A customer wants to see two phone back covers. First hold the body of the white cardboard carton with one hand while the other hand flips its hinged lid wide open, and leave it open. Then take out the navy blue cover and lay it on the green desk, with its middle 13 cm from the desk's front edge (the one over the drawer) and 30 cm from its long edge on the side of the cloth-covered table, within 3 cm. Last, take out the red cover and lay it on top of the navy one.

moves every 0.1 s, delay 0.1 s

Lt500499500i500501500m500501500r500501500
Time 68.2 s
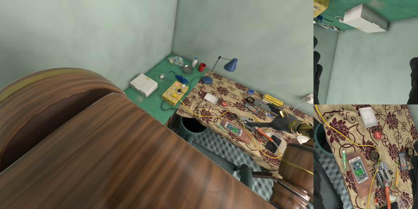C558 R648634313499573568577457547126t500425645i523574647m500574647r477574647e597623212 L460663330505550587401511499126t500576645i523426647m500426647r477426647e403600221

L499501508501499497500t500491500i500509500m500509500r500509500
L497503521502496492500t500488500i500512500m500512500r500512500
L495505533502494487500t500489500i500511500m500511500r500511500
R499499501 L493506541503493485500t500491500i500511500m500511500r500511500
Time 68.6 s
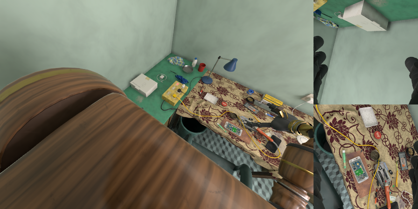C558 R648634313499573568577457547126t500425645i523574647m500574647r477574647e597623213 L459664336506548588402519496113t500567645i523436647m500436647r477436647e400602228

L492506548503492483500t500493500i500511500m500511500r500511500
L491506553503491480500t500494500i500511500m500511500r500511500
L490505555502491479500t500494500i500511500m500511500r500511500
L490505556502491479500t500493500i500511500m500511500r500511500
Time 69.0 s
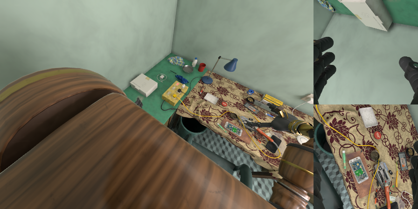C558 R648634313499573568577457547126t500425645i523574647m500574647r477574647e597623212 L456667358508542590412546486092t500559646i523449647m500449647r477449647e390606254

L490506557501491478500t500492499i500511500m500511500r500511500
L489506557500491477500t500491499i500511500m500511500r500511500
L489505557499491477500t500490500i500512500m500512500r500512500
L490505556499491477500t500490500i500512500m500512500r500512500
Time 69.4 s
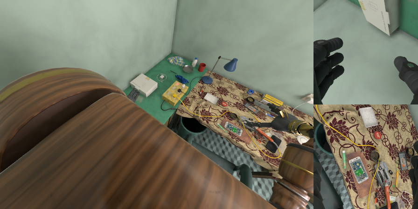C558 R648634313499573568577457547126t500425645i523574647m500574647r477574647e597623212 L451669383509538592435572476071t500550645i523461647m500461647r477461647e388607278

L490505556499492477500t500490500i500512500m500512500r500512500
L489505555498492477500t500490500i500506500m500506500r500506500
L489504551497493478500t500489500i500505500m500505500r500505500
L491504546497494480500t500488500
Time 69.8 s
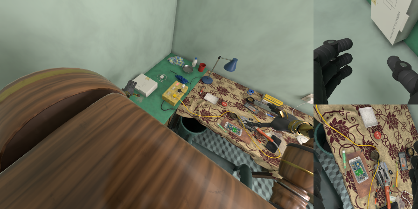C558 R648634313499573568577457547126t500425645i523574647m500574647r477574647e597623212 L447672408511537592467589468049t500540645i523473647m500473647r477473647e392609294

L492503538498494482500t500495500i500501500m500501500r500501500
L493502531498495485500t500493498i500504499m500504499r500504499
L496500520498497491500t500496500i500500499m500500499r500500499
L498499508499499496500t500494499i500502499m500502499r500502499
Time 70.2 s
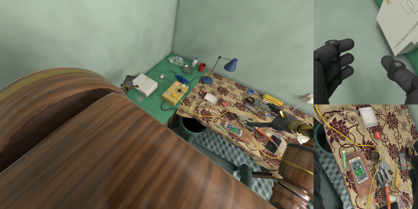C558 R648634313499573568577457547126t500425645i523574647m500574647r477574647e597623212 L443673424513538592493593463037t500531645i523476647m500476647r477476647e399611303

Lt500489498i500504499m500504499r500504499
Lt500498499i500500501m500500501r500500501
L500500499t500500501i500498501m500498501r500498501
hold
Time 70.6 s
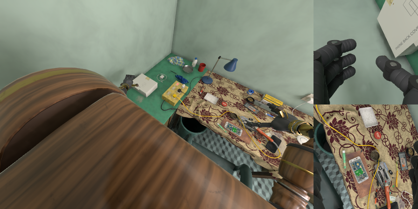C558 R648634313499573568577457547126t500425645i523574647m500574647r477574647e597623212 L443673425513538592495593463029t500524644i523477646m500477646r477477646e400611304

R500500500 Lt500502501
R500504500e500504500 L500504500e500504499
R500509500e500510500 L500510499e500511499
R500515500e500516500 L500515499e500516500
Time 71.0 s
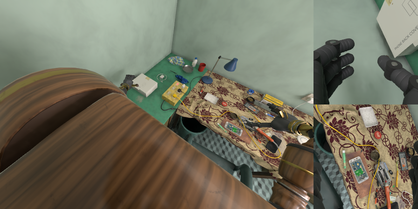C558 R648634313499573568577457547126t500425645i523574647m500574647r477574647e597623212 L443673425513538592495593463034t500527645i523475647m500475647r477475647e400611304

R500520500e499519500 L500520500e501521499
R500526500e498522499 L500525500e504525499
R500525500e498522499 L500525500e503524499
R500521500e500521500 L500521500e501522500
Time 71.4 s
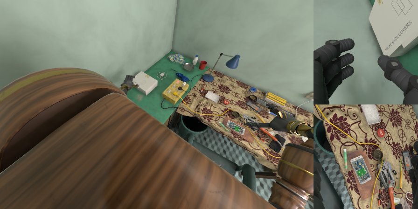C558 R648636313499573568577457547126t500425645i523574647m500574647r477574647e596622212 L443675425513538592495593462034t500527645i523475647m500475647r477475647e401611304

R499519499e500521500 L500519500e500520500
R499520499e500521500 L500519500e500520500
R500520500e500520500 L500519500e500520500
R500520500e500520500 L500520500e500520500
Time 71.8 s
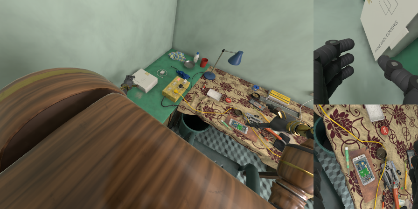C558 R648636313499573568577457547126t500425645i523574647m500574647r477574647e596623212 L443675425513538592495593463034t500527645i523475647m500475647r477475647e401612304

R500519500e500520500 L500520500e500520500
R500519499e500520500 L500519500e500520500
R500519500e500520500 L500519500e500520500
R500519500e500520500 L500518499e499520500
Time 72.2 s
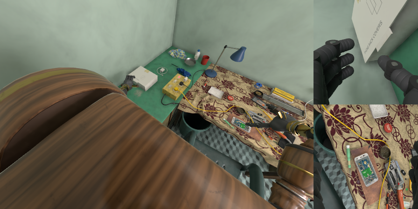C558 R648636313499573568577457547126t500425645i523574647m500574647r477574647e596624212 L443675425513538592495593463034t500527645i523475647m500475647r477475647e401613304

R500519500e500520500 L500519499e499520500
R500518499e501520500 L499519500e499520500
R500515499e502520500 L499515500e497518501
R500509500e502514501 L500509500e496511501
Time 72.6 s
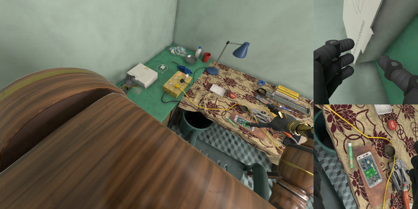C558 R648635313499573568577457547126t500425645i523574647m500574647r477574647e596622212 L443674425513538592495593463034t500527645i523475647m500475647r477475647e401612304

hold
hold
hold
hold
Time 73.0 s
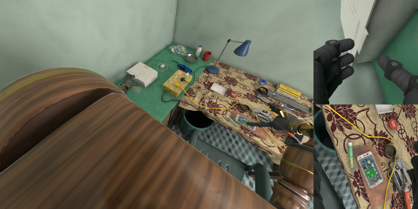C558 R648634313499573568577457547126t500425645i523574647m500574647r477574647e597623212 L443673425513538592495593463034t500527645i523475647m500475647r477475647e400611304

hold
L503502508t500495500i500505500m500505500r500505500
L505503517
L507503519501499500500t500495500i500506500m500506500r500506500
L507503517t500495500i500506500m500506500r500506500
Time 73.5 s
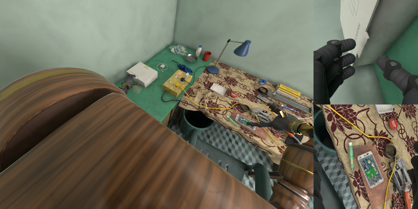C558 R648634313499573568577457547126t500425645i523574647m500574647r477574647e597623213 L444674429513538592495593463028t500524645i523478647m500478647r477478647e403614306

L506502514t500495500i500506500m500505500r500505500
L504500510t500495500i500506500m500506500r500506500
L502500505t500495500i500506500m500506500r500506500
Lt500495500i500506500m500506500r500506500
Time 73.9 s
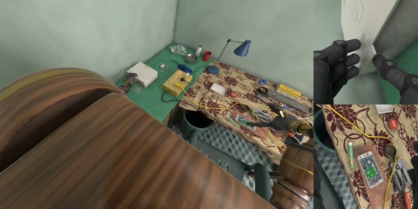C558 R648634313499573568577457547126t500425645i523574647m500574647r477574647e597623212 L447674435512537592495593463017t500519645i523485647m500484647r477484647e410617309

Lt500495500i500506500m500506500r500506500
Lt500495500i500506500m500506500r500506500
Lt500495500i500501500m500501500r500501500
Lt500494500i500500499
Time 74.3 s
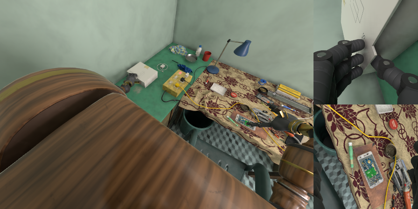C558 R648634313499573568577457547126t500425645i523574647m500574647r477574647e597623213 L447674436512537592495593463008t500515645i523490648m500490648r477490647e410617310

R499502501t500504500i500496500m500496500r500496500 L500501499t500493499m500500499r500500499
R495511504499498503500t500512500i500488500m500488500r500488500 L498499494500501500500t500493499
R490521507498495505500 L496497487500503500500t500495497i500504498m500505498r500505498
R485527510498493507500t500510499i500490499m500490499r500490499 L494497480500504500500t500488494i500509497m500510497r500509497
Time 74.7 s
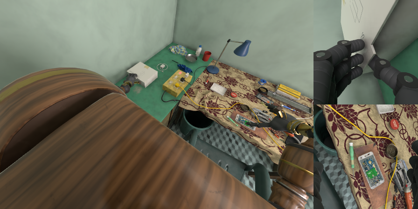C558 R647636314497574568577459549122t500429646i523569647m500569647r477569647e596623213 L447674434513537592495593463003t500510645i523489647m500489647r477489647e409617309

R481531511499493508500t500507499i500490499m500490499r500490499 L492498474500504500500t500483490i500512495m500512495r500512495
R475535512499492510500t500506500i500489500m500489500r500489500 L491499468500506500500i500510496r500510496
R470539514498490511500t500506500i500488500m500488500r500488500 L490499464500507500500t500481490r500510496
R466539515499489511500t500507500i500494500m500494500r500494500 L490500460500508500500
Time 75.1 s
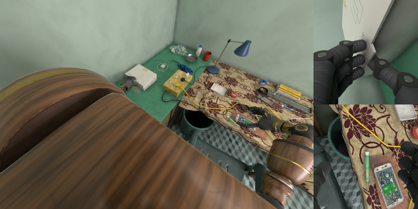C558 R638650319480574565575469558097t500440645i523555646m500555646r477555646e593624220 L444673424519537591492593464000t500509645i523492646m500492646r477492646e398610304

R463537514500490512500t500508500i500495500m500495500r500495500 L489500456500508500500t500479489i500511496m500511496r500511496
R459533513500490512500t500509499i500497500m500497500r500497500 L488500452500509500500t500477487i500512495m500512495r500512495
R455530512501489511500t500501500i500498500m500498500r500498500 L488500450500509499500t500476485m500513494
R452528511502489511500t500508500i500493500m500493500r500493500 L491500449500509499500
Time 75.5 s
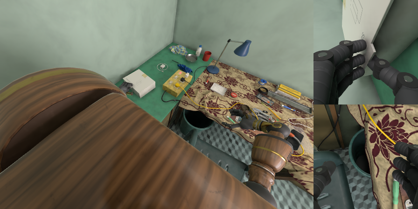C559 R624665324460569560570481569084t500446645i523548646m500548646r477548646e588624228 L439673407528537589488593465000t500509645i523492646m500492646r477492646e384597298

R451526511502490512500t500504500i500499500m500499500r500499500 L495500449500508500500
R450523510502490512500i500498500m500498500r500498500 L503500450500508500500
R448520508502490511500i500502500m500502500r500502500 L511500451500507500500
R447516506503491511500 L519500453499506500500
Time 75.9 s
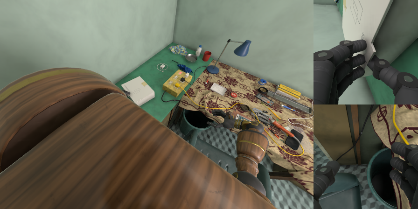C558 R599678330437557552559492580074t500452645i523544647m500544647r477544647e582623236 L437674382540537584484593467000t500509644i523492646m500492646r477493646e377585293

R447513505503491511500 L526500456499505500500
R446511503503491511500 L531500460500504500500t500478488m500512495r500511496
R445509502503491511500 L534500463500504500500t500477487
R445506500503492511500 L536499464499504500500t500476486i500513494m500513494r500512495
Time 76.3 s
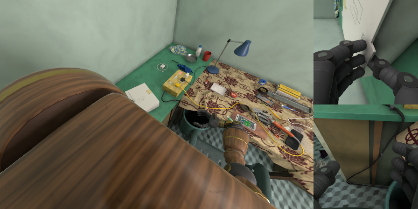C558 R575684333421542545548497588075t500452645i523545647m500545647r477545647e577621244 L448674362546537581481593468000t500509644i523492646m500492646r477493646e376588280

R447503499504493511500 L536499465499504500500t500478488i500511495m500512495r500511496
R450502497503493510500 L533500468t500481489i500510495m500510495r500509496
R455499497503494509500 L529500471499503500500t500478488i500511495m500512495r500511496
R462498496503495508500 L525500474499503500500t500476486i500513494m500513494r500512495
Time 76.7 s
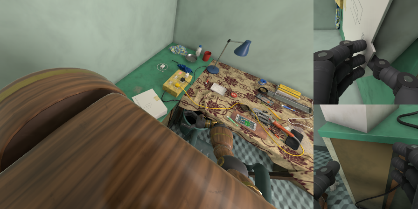C558 R554686332412528538539499592075t500452645i523545646m500545646r477545646e571619250 L461673349549537579480593469000t500509645i523492646m500492646r477493646e382598260

R468498496502496507500 L521500478499503500500
R474498497501497505500 L518500483
R481498497501498504500 L514500487499502500500t500481490i500510496m500510496r500509497
R489498498 L507500492t500483491i500509496m500509496r500508497
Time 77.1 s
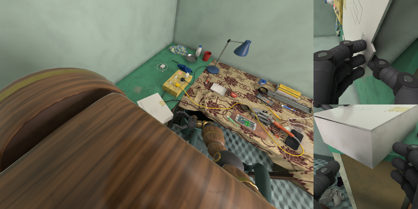C558 R537685331407516532533500595075t500452645i523545646m500545646r477545646e568617254 L473673337551537578479593469000t500509644i523492646m500492646r477493646e390603245

hold
R500500499500499500500
R500500499
R500500500500500500500e500500500
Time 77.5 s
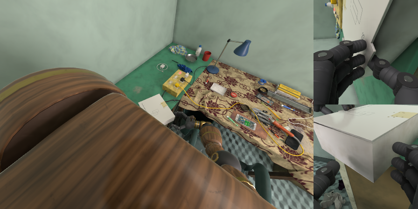C558 R534684330406513531531500595075t500452645i523545646m500545646r477545646e567617254 L475673335552537577479593469000t500509645i523492646m500492646r477493646e392604243

Re498503498
hold
R500499501
hold
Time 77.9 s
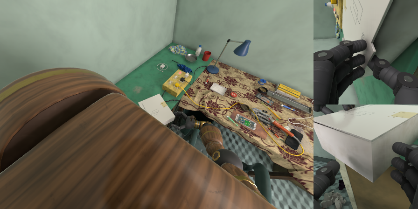C558 R534684330406513531531500595075t500452645i523545646m500545646r477545646e567616255 L475673335552537577479593469000t500509645i523492646m500492646r477493646e391603243

hold
Rt500504500i500496500m500496500r500496500 L503500495
R501499499t500505500i500495500m500495500r500495500 L507500491
Ri500495500m500495500r500495500 L507500490
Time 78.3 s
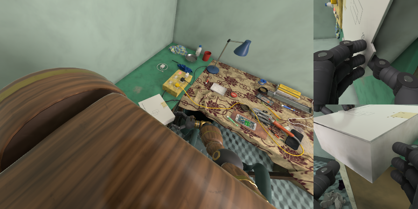C558 R534684330406513531531500595074t500453645i523545647m500545647r477545647e567616255 L475673334552537577479593469000t500509645i523492646m500492646r477493646e392604242

Rt500505500i500495500m500495500r500495500 L506500491
Rt500505500i500496500m500496500r500496500 L503500494
Rt500505500
Rt500505500i500497500m500497500r500497500
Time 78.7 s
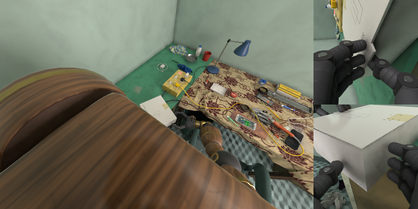C558 R534684330406514531531500595063t500458645i523539647m500539647r477539647e566618253 L478673331552537577479593469000t500509645i523492646m500492646r477493646e395604237

Rt500502500i500499500m500499500r500499500
Rt500505499i500497500m500497500r500497500
Rt500499500i500499500m500499500r500499500
Rt500499500i500501500m500501500r500501500 L500501499
Ri500501500m500501500r500501500
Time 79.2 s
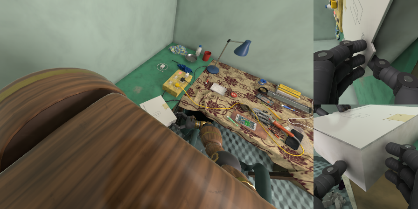C558 R534684330406513531531500595056t500463645i523536647m500536647r477536647e566618253 L478673331552537577479593469000t500509645i523492646m500492646r477493646e395604237

Rt500499500
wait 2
Rt500505500i500495500m500495500r500495500 L499500498
L499500497
Rt500505500i500495500m500495500r500495500
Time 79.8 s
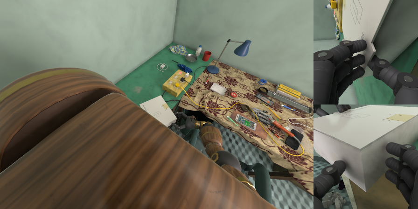C558 R534684330406514531531500595056t500462645i523536647m500536647r477536647e566618253 L477673331552537577479593469000t500509645i523492646m500492646r477493646e396604236

Rt500499500i500495500m500495500r500495500
Rt500501500i500499500m500499500r500499500
Rt500506499i500498500m500498500r500498500
R499499500
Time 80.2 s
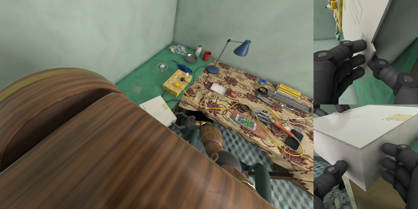C558 R534684330406513531531500595049t500464645i523530647m500530647r477530647e566618253 L477673330552537577479593469000t500509645i523492646m500492646r477493646e395604236

Rt500507499i500498500m500498500r500498500
Rt500506499i500497499m500497499r500497499
Ri500496499
Rm500497500r500497500
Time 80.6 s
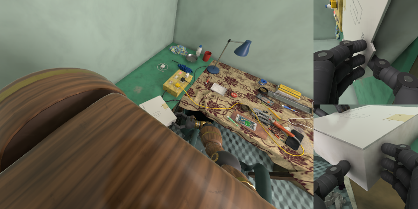C558 R534684330406514531531500595043t500469644i523530647m500529646r477529646e566618253 L477673330552537577479593469000t500509645i523492646m500492646r477493646e396604236

Rt500504500m500498500r500498500 Lt500482490r500507497
Ri500497500
Rt500504500i500496500m500498500r500499500 L502500501
Rt500504499r500499500
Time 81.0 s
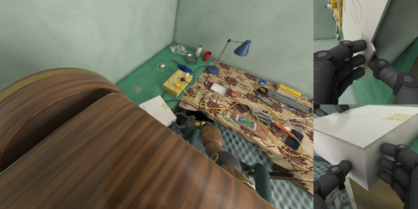C558 R534684330406514531531500595039t500471645i523529646m500527646r477526646e566618253 L477673330552537577479593469000t500509645i523492646m500492646r477493646e396604236

R500500501t500504499i500495499r500498500 Lt500481489
Rt500504499m500497499 Lt500479487i500511495m500511495r500509497
Lt500476486i500512495m500512495r500510497
Rt500502500i500497500m500499500 L500498501t500488494i500506498m500506498r500505499
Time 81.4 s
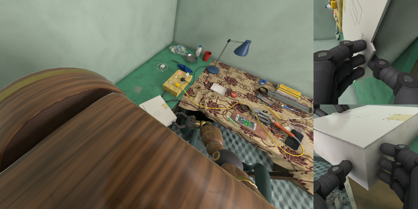C558 R534684330406513531531500595037t500471644i523528646m500526646r477525646e567616255 L478673331552537577479593469000t500509644i523492646m500492646r477493646e396604236

R498500500r500501500 L501495503499500498500t500501500i500500501m500500501r500501500
Rt500501500 L502489504499501498500t500502500i500498500m500498500r500499500
Ri500497500r500502500 L502482503500503500500t500502500i500497500m500497500r500497500
R497500500t500500501m500500501 L505472504503506501500t500502499i500495499m500496499r500496499
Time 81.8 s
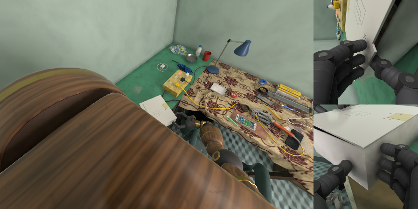C558 R534684330406513531532500595037t500471645i523529647m500526646r477525646e567616255 L478670332553537576480593469003t500512645i523492646m500491647r477491646e394603238

Ri500498500m500501500 L509463505506510502500t500507500i500491500m500492500r500491500
L514457507508511503500t500515500i500485500m500485500r500485500
Ri500499500 L520454510510511503500t500513500
R499500500t500500499 L524453512510510502500
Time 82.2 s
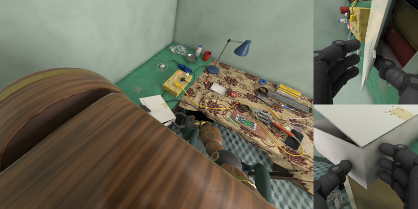C559 R534684330406513531531500595038t500471645i523527647m500527646r477526646e567617254 L483653334562532571473594481022t500521645i523481646m500481646r477481646e384596249

L526454513510507502500
L529459515508506500500
R499499500 L532464518505506499500
R499499500 L532470519501505497500
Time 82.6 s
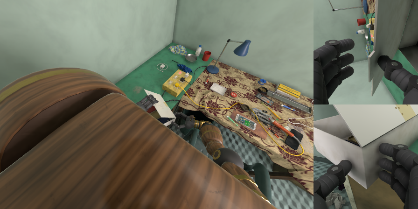C558 R533684331406513531531500595039t500470645i523527647m500527646r477526646e568615256 L495634340570524567470595496034t500527645i523475646m500475647r477475646e379595266

Rt500501500e501499501 L530478519497504495500
Rm500499500 L528483519494504495500
L526488517491503495500
Rt500501500 L523492515489502496500
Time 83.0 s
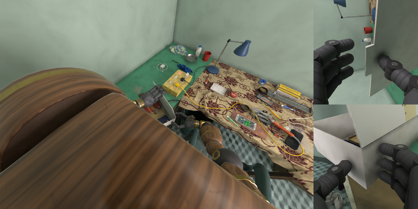C558 R533684331406513531531500595039t500471645i523527647m500527646r477526646e567616255 L507626348575523562475597494034t500527645i523475646m500475647r477475646e385603278

L521494515488502497500
L521495515488504499500
R499500500m500501500r500501500 L522497515489507503500
Rr500500501 L522499515490509506500
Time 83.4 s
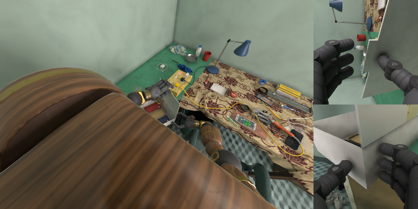C558 R533684331406514531531500595037t500471645i523527647m500526646r477526646e566617254 L517623355578529555479595479034t500527645i523475646m500475647r477475646e393612287

L522500513490511507500
L519501511491516509500
R499499500 L516501509492519510500
L506501504495518512500
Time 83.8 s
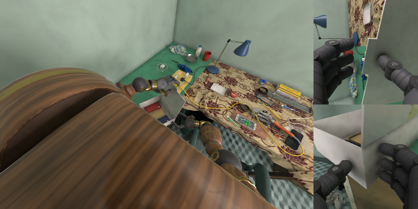C558 R533684331406514531531500595038t500471645i523527647m500527646r477527647e566617255 L527624360582547532461588471034t500527645i523475646m500475647r477475646e404616302

L491503495502513516500
R499499500 L477505486507508521500
Rt500500501i500501500r500501500 L467507479508505524500
L464513477506502524500
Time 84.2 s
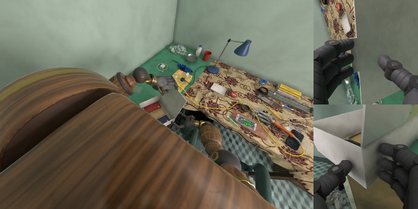C559 R533684331406513531531500595038t500471645i523527647m500527646r477526647e566617254 L521626357571567521435574483034t500527645i523475646m500475647r477475646e405612311

R500500500m500501500 L464523479501499522500
L468532480496495519500
L473538482492491516500
Rt500500499 L477539483490488512500
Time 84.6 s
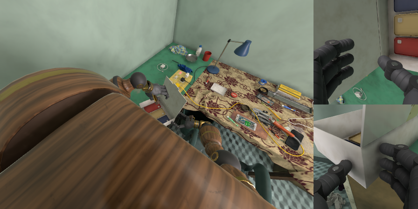C559 R533684331406513531531500595039t500471646i523528647m500527646r477527647e566617254 L506638348547585522416551480034t500527645i523475646m500475647r477475646e401610308

L480536485491488510500
R500499500 L483532488492489508500
L486526491493490507500
R500500500 L490519494495492505500
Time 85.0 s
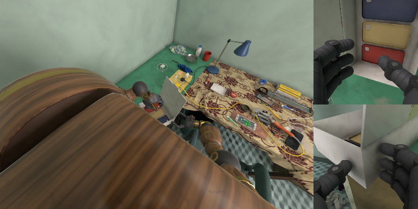C558 R533684331406513531531500595039t500471645i523528647m500528646r477527647e566617254 L498653342531593517415535460034t500527645i523475646m500475647r477475646e406620295

L495509497
L499502499499499501500
hold
L500499500
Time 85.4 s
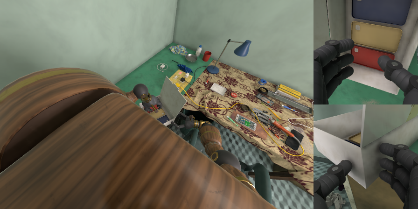C558 R533684331406513531531500595039t500471645i523528647m500528646r477527647e566617254 L496657341527595515416531455034t500527645i523475646m500475647r477475646e408623290

hold
hold
L500500500
hold
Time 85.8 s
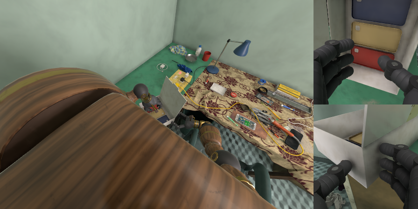C558 R533684331406514531531500595039t500471645i523528647m500528646r477527647e566617254 L496656341527595515416531455034t500527645i523475646m500475647r477475646e408623291

Lt500510502i500490502m500490502r500490502
Lt500535502i500465502m500465502r500465502
L499499499t500558492i500440492m500440492r500440492
Lt500560484i500441486m500442486r500441486
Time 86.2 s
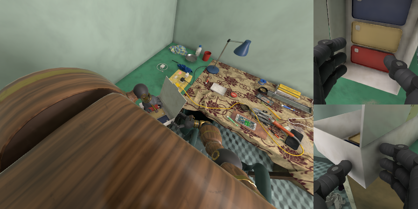C558 R532684331406514531531500595039t500471645i523528647m500528646r477527647e567616255 L496657341527595515417531454055t500536647i523464649m500464649r477464649e408623290

Lt500548478i500460484m500461484r500460484
Li500476486m500475485r500476486
Lt500515488i500487490r500487490
Lt500508493i500492494m500492494r500492494
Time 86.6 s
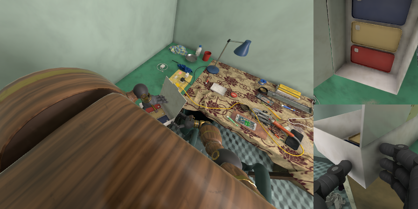C558 R532684331406513531531500595040t500471645i523528647m500528646r477527647e567616255 L496657341527595515417531455126t500594632i523405634m500406635r477405634e408623291

Rt500497500i500503499m500503500r500503499 L501500499t500499501i500501500m500501500r500501500
R504500500500501499500t500489500i500511499m500511500r500511499 L505504496499501502500t500492507i500512508m500512507r500512507
R510500501501501498500t500481500i500519500m500519500r500519500 L510510491498501505500i500513508m500513508r500513508
R515499502501501498500t500475500i500525500m500525500r500525500 L515513486497500507500t500489509i500512508m500512508r500512508
